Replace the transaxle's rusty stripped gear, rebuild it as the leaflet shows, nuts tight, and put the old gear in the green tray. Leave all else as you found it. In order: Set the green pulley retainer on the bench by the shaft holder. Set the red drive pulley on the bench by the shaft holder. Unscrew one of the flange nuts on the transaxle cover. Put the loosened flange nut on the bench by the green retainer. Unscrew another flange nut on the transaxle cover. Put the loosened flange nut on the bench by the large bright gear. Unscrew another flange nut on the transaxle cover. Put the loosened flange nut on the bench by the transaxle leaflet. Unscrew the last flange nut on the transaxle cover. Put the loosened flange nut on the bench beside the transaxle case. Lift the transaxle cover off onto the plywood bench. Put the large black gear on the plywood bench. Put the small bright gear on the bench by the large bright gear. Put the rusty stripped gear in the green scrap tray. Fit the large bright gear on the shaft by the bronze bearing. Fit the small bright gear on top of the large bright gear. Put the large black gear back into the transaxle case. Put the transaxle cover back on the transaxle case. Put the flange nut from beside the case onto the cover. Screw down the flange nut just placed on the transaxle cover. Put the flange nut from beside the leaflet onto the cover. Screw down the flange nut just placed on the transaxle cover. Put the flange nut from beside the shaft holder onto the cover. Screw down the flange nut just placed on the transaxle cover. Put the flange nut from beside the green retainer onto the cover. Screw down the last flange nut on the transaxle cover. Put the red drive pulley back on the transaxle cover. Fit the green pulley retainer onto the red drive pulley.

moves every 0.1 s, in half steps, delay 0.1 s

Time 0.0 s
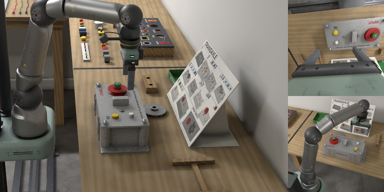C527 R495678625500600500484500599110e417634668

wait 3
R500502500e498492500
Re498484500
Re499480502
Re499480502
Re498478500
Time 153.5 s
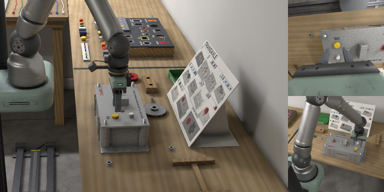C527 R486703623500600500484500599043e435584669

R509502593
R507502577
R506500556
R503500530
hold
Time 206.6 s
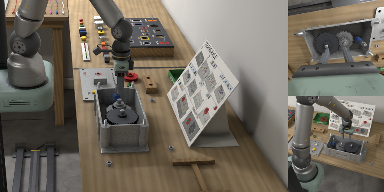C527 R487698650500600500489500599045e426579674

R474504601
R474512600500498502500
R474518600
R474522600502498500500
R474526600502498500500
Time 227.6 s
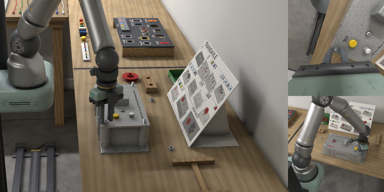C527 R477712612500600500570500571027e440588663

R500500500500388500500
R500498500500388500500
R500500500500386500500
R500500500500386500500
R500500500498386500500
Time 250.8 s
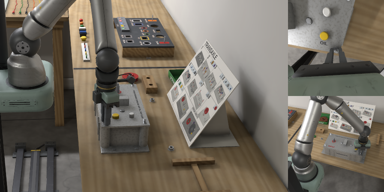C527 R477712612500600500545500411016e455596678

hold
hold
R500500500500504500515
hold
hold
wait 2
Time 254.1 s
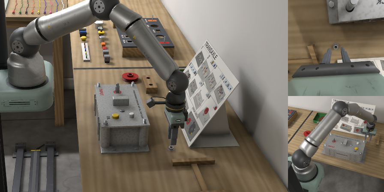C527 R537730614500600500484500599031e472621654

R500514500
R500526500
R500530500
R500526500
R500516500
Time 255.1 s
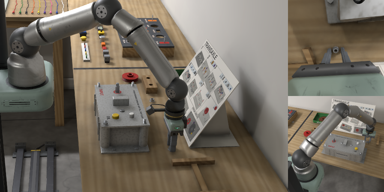C527 R537737614500600500484500599031e474625653

hold
hold
hold
hold
R500490500500490500500
R500478500500474500500
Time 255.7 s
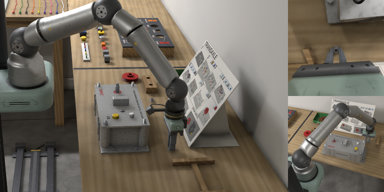C527 R537737614500600500483500599016e474625653

R498458499500452500500
R494440500500432500500
R488430501500420500500
R480430503499416502500
R468434504499414502500
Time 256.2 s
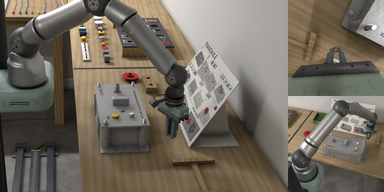C527 R535723615500600500431500573016e468617650

R456438505500412500500
R446446506502412500500
R440454507500412500500
R438462507500414500500
R440470507500420502500
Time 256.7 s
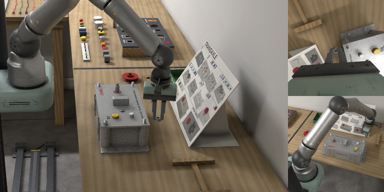C527 R522708616500600500400501505016e452601647

R453490504500434502500
R470506503500452500500
R484512502500470500500
R494512500500482500500
hold
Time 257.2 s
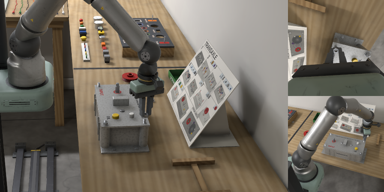C527 R511706617500600500413500450016e442595645

R502504501500498500500
R500500502
R500500500
hold
R500502500
R500504500
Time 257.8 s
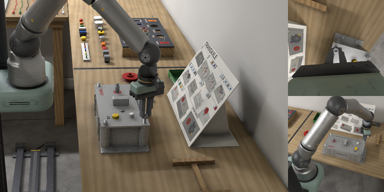C527 R511707617500600500414500448016e443596644

R500506500e508502506
R500508500
R500508500
R500510498
R502512500
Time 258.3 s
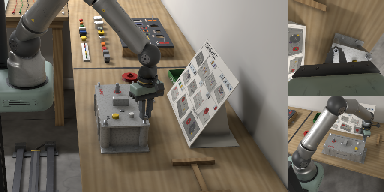C527 R511709617500600500414500448016e444596645

R502510500
R502508500
R502508500
R502506500
hold
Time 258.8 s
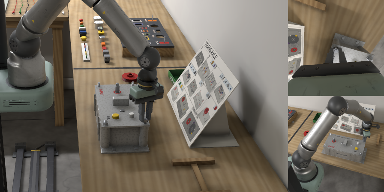C527 R511711617500600500414500448016e445597644

hold
R502502500500548500500
R502504500500596500500
R502504500500612500500
R502504500500616500500
R502504500500616500500
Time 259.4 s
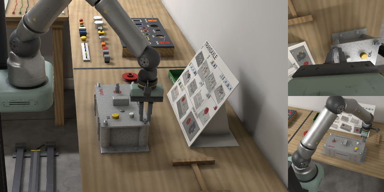C527 R511711617500600500400500503016e447597649

R502504500500614500500
R502504500500616500500
R500504500500616500500
R500504500500614500500
R500504500500614500500
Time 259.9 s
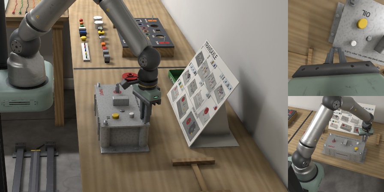C527 R511711617500600500457500590016e452597657

R500504500500616500500
R500504500500616500500
R500504500500616500500
R500504500500614498500
R500504500500614498500e524514539
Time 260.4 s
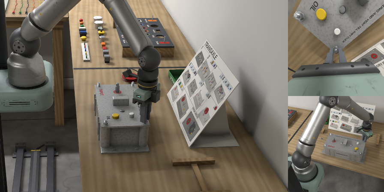C527 R511711617500600500560500580016e457599665

R500504500500616500500
R500504502500616500500
R500504502500616500500
R500504502500614500500
R500504500500614500500
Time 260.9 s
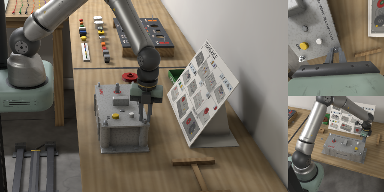C527 R511711617500600500599500484016e463603675

R500504500500616500500
R500504500500616500500
R502504500500616500500
R502504500500606498511
R502504500500566498500
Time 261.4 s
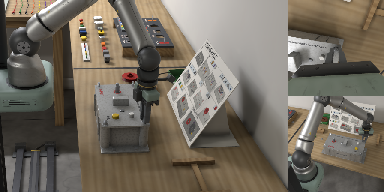C527 R511711617499600500531500405016e469609684

R500502500500516500500
R500498502500456500500
R500500502500408500500e485482481
R498500499500390500500
R500500498500386500500
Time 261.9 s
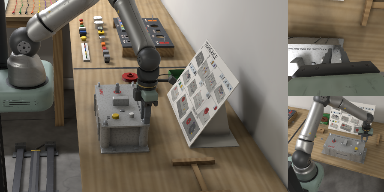C527 R511712617500600500537500407027e468609683

R500498500500386500500
R500498500500388500500
R500498500498388500500
R500500500500386500500
R500500502500386500500
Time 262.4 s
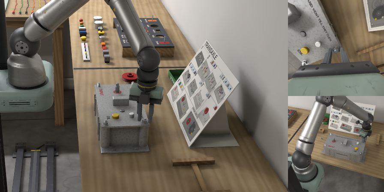C527 R511712617500600500600500490027e462602674

R500500500500388500500
R500498500500388500500
R500498500500386500500
R500500500500386500500
R500500500498388500500
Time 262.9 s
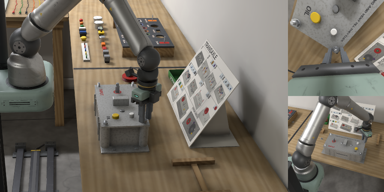C527 R511712617500600500563500577027e456599665

R502500500498388500500e488494476
R500500500500388500500
R500500500500386502500
R500500498500386500500
R500500500500388500500
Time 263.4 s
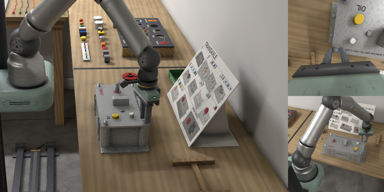C527 R511712617500600500461500592027e452597656

R498500500500388500500
R500498502500386500500
R500500500500386500500
R500500500500386500500
R500500500500396500500
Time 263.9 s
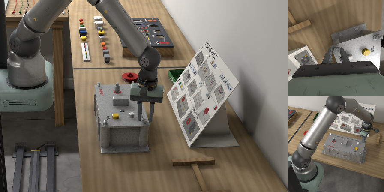C527 R511711617500600500400500496027e447597647

R500500500500436500500
R500500500500478500500
hold
hold
R500500500500502500473
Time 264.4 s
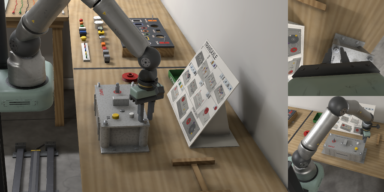C527 R511711617500600500415500448027e445597643

hold
hold
hold
R502500501500526500500
R502500501500572500500
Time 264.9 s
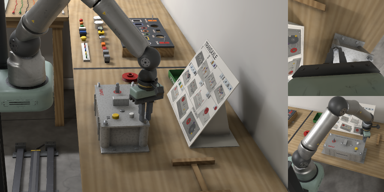C527 R511711617500600500414500449016e445597643

R502500501500602500500e517496535
R502500501500612498500
R502500501500616498500
R502500501500616500500
R502500501502614500500
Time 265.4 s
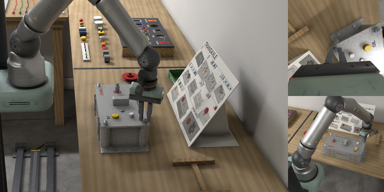C527 R511711617500600500406500535016e449597651

R502500501501614498500
R502500501500614500500
R502500501500614500500
R502500501500614498500
R502500500500614498500
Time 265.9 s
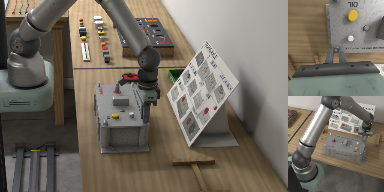C527 R511711617500600500488500599016e453597659

R502500500500616500500
R502500500500614500500e524512537
R502502500500614498500
R502502500500614500500
R502502500500614500500
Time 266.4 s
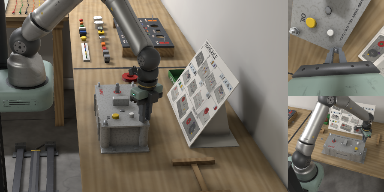C527 R511711617500600500583500556016e459600669

R502502500500614498500
R502502500500614500500
R500502500500614500500
R500502500498614500500
R500502498498614500500
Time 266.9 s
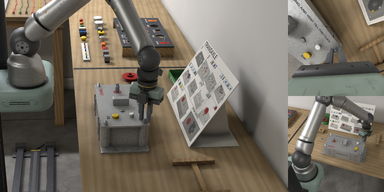C527 R511711617500600500588500452016e464604677

R500502498500614500500e524528537
R500502498500614500500
R500502500498586500511
R500500500500540500500
R500500500500510500500
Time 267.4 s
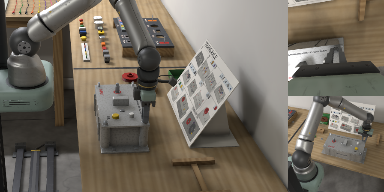C527 R511711617500600500506500400021e470611686

hold
R500502500500472500500
R500502498500426500500
R500500498500398500500
R500498500500388500500
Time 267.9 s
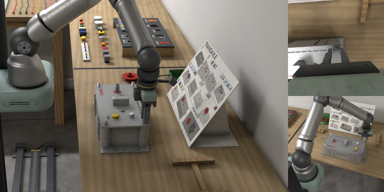C527 R511712617500600500528500404027e469609684

R500498502500386500500
R500500500500386500500
R500500500500386500500e481482472
R500500500500388500500
R500500502500388500500
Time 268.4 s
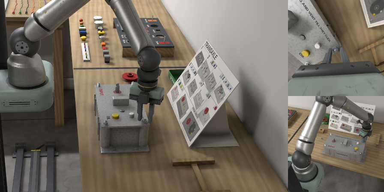C527 R511712617500600500595500469027e463603675

R500500500500386500500
R500500500500386500500
R500500500500388500500
R500500500500388500500
R500498500500386500500
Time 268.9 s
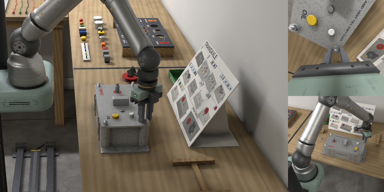C527 R511712617500600500571500570027e457599666

R500500500500388500500
R500500500500388500500
R500500500500386500500
R500500500498386500500
R500500500498388500500e486498479
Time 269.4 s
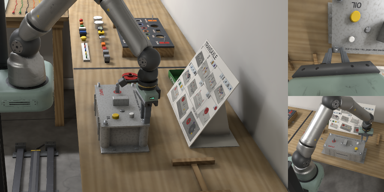C527 R511712617500600500460500592027e452597656

R500500500500388500500
R500500500500388500500
R500500500500388500500
R500500502500386500500
R500500500500386500500
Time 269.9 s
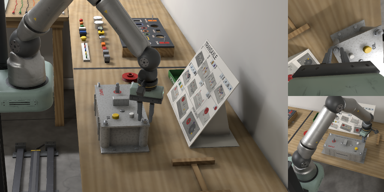C527 R511712617500600500402500518027e447597649

R500500500500414500500
R500500500500460500500
hold
hold
R500500500500500500473
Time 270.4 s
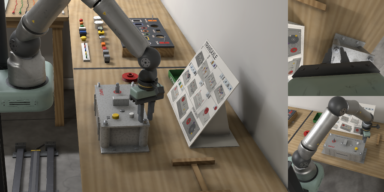C527 R511712617500600500415500448027e445598644

hold
hold
hold
R502500501500510500500
R502500501500550500500
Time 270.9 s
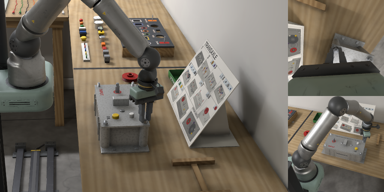C527 R511712617500600500415500448016e445598644

R502500501500592500500
R502500501500610500500
R502500501500614500500
R502500501500616498500
R502500501500616498500
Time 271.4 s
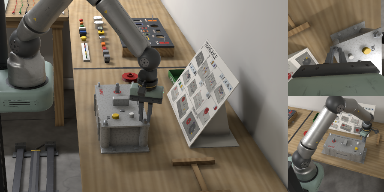C527 R511712617499600500403499524016e448597650

R502500501500616500500e521502536
R502502501500614500500
R502502501500614498500
R502502500500614498500
R502502500500616500500
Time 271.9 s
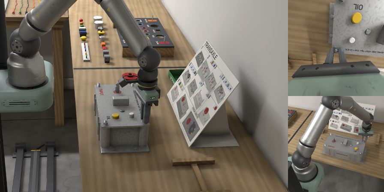C527 R511712617500600500477500597016e453597659

R502502500500616500500
R502502500500614498500
R502502500500614498500
R502502500500614500500e524514537
R502502500500614498500
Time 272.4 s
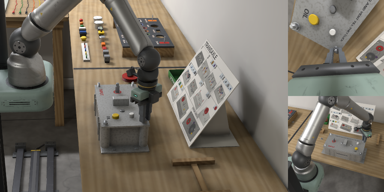C527 R511712617500600500576500565016e458600667

R502502500500614498500
R502502500500614500500
R500502500500614500500
R500502500500614498500
R500502500500612500500
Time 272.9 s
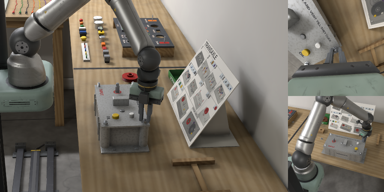C527 R511712617500600500596500472016e464604677

R500502500500612500500e526528537
R500502500500614500500
R500502500500606500511
R500502500500566500500
hold
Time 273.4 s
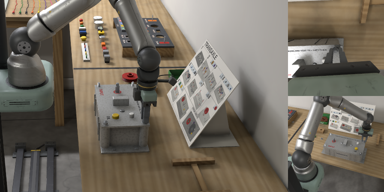C527 R511712617500600500512500401027e470611686

R500500498
R500500498498492500500
R500500500498452500500
R500500500500408500500
R500498500502390500500
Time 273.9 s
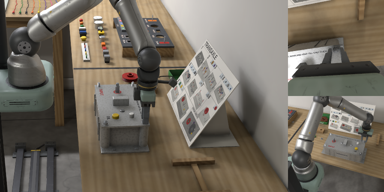C527 R511712617500600499517500402027e470610685

R500500500500386500500
R500500500500386500500
R500500500500388500500
R500498500500386500500e481484472
R500500500500386500500
